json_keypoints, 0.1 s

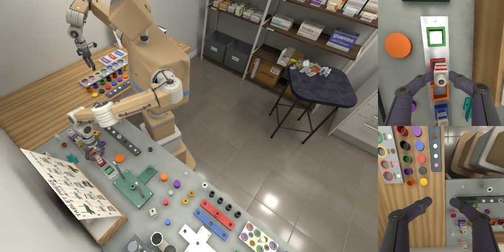R 274 -368 300, 0 0 -100, -26 97 0, 32, tips 0 -25 146, 0 24 146. L 454 143 74, 8 16 -98, 94 31 13, 21, tips 0 20 146, 0 -18 146. Base. Camera 308 839 1081, -34 -50 -80, -85 52 4
{"right": {"points": [274.5, -367.9, 419.8, 281.0, -392.6, 299.7, 267.4, -342.5, 299.9], "thumb": [0.0, -24.6, 146.2], "index": [0.0, 23.9, 146.5]}, "left": {"points": [444.0, 123.3, 191.8, 473.1, 149.5, 76.5, 434.6, 136.7, 71.2], "thumb": [0.0, 19.6, 145.6], "index": [0.0, -17.8, 146.0]}, "base": [0.0, 0.0, 0.000]}

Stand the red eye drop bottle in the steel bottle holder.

{"right": {"points": [274.7, -367.9, 419.8, 281.0, -392.5, 299.7, 267.5, -342.7, 299.9], "thumb": [0.0, -24.7, 146.1], "index": [0.0, 23.7, 147.0]}, "left": {"points": [439.6, 121.0, 188.9, 463.7, 146.6, 73.5, 439.5, 138.1, 69.5], "thumb": [0.0, 10.3, 142.6], "index": [0.0, -5.0, 140.9]}}
